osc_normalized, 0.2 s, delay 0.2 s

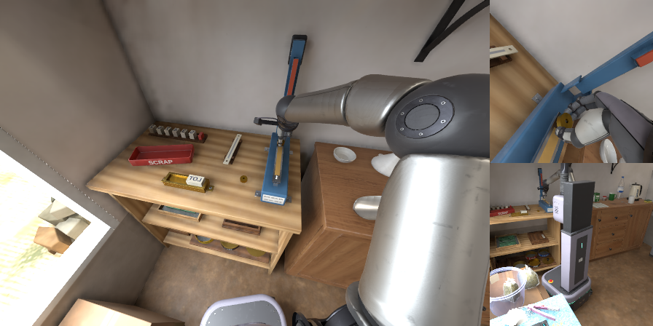R 598 -206 899, -1 0 -100, 89 -46 -1, 21, tips 14 22 104, 19 56 105, 5 55 105, -8 34 49. Base. Head -7 46. Camera 131 -10 1283, 69 -8 -72, -12 -99 0

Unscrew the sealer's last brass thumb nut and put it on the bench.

[0.000, -0.006, 0.004, -0.009, 0.001, 0.623, 0.85, -0.006, -0.007, 0.003, 0.000, 0.000, 0.000, -0.001, -0.002, -0.006, 0.000, 0.000, 0.000, 0.000, 0.000, 0.000, 0.000, 0.000]
